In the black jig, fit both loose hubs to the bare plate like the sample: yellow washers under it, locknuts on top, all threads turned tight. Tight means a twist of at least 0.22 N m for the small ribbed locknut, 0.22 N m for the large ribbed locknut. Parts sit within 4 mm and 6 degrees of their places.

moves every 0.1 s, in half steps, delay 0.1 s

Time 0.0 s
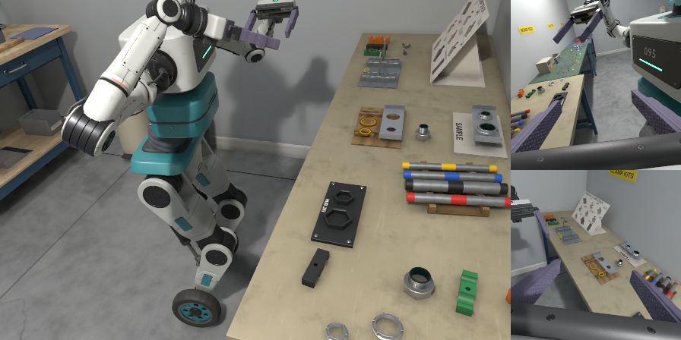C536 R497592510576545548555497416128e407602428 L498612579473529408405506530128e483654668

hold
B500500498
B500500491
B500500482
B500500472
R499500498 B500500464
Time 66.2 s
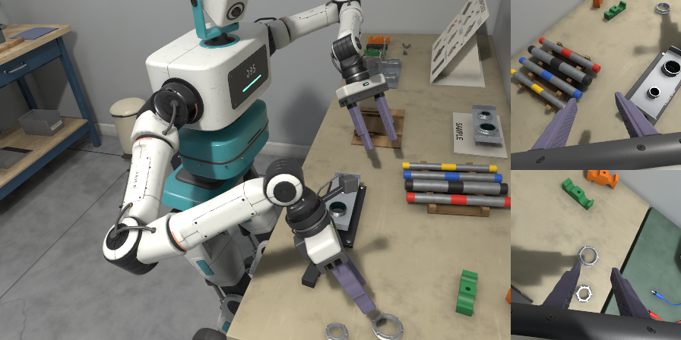C536 R535664365545588483514475404055e435634377 L570659479528580447412500453069e564599588

R501512512483442523500e522480493
R499512511483438523500e522478493
R499510511482436522500e522474493
R495508506483434521500e521476494
R492504503484434522500e521474494
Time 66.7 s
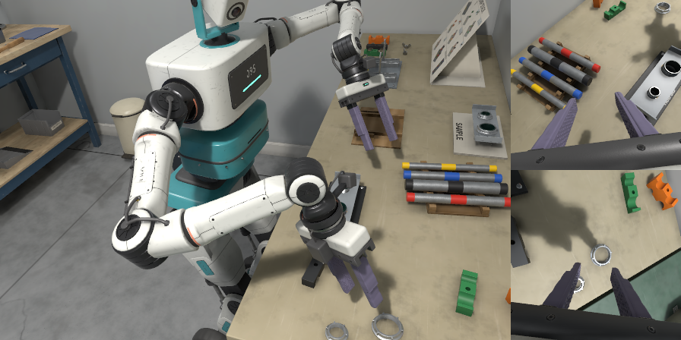C536 R534667368533594491569470434055e441628375 L570659479528580448412500453069e564599588

R490502503486432521500e521470494
R488498501488432520500e519470495
R486496498489434519500e518470497
R486494495491436517500e518466497
R485492494492440516500e513470497
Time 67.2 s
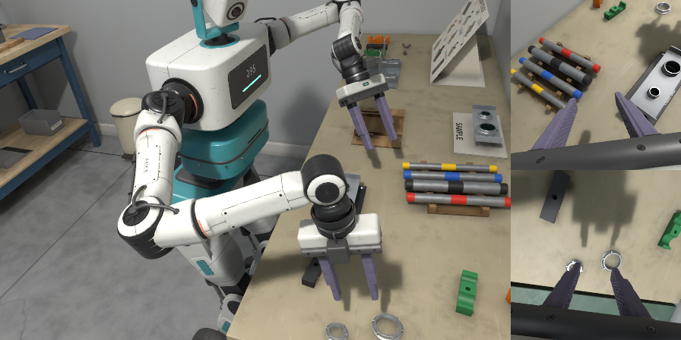C536 R531667368519598496598481491055e446620374 L570659479528580447412500453069e564599588

R484490492494442515500e516470498
R483488491495444514500e509470498
R483486488497448512500e512472499
R483488488497454512500e507474499
R484488489497458510500e504476499
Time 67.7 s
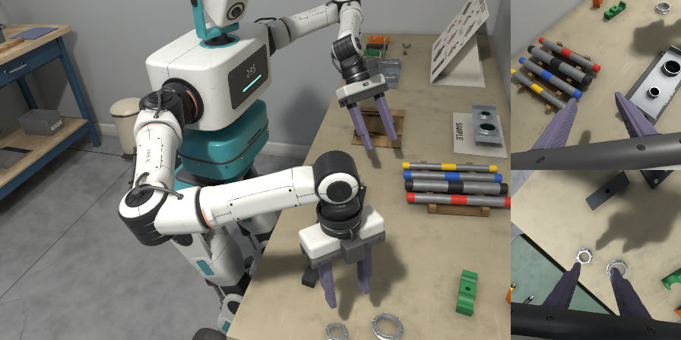C536 R527664365507600499591494541055e449612374 L570659479528580448412500453069e564599589

R485486491499462508500e506478498
R485488491501468507500e504480502 Le500498500
R489490493499474506500e503484500
R492490493501480504500e501484502
R494492495501484504500
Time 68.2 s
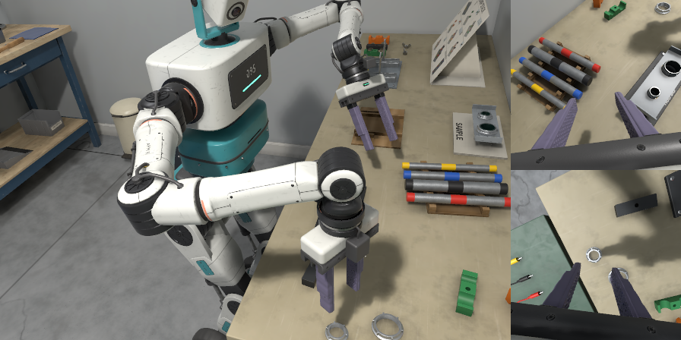C536 R523660363501600500576499565055e449607374 L570659479528580447412500453069e564599589

R495496496500488503500
R496498498
R499500498
hold
hold
hold
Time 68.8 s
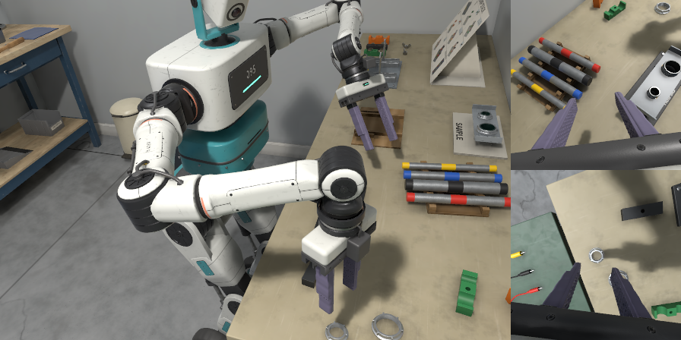C536 R523660362500600500573500569055e450606374 L570659479528580447412500453069e564599588

R500520500500500500503
R498540501
R498556501
R501562502
R501566502
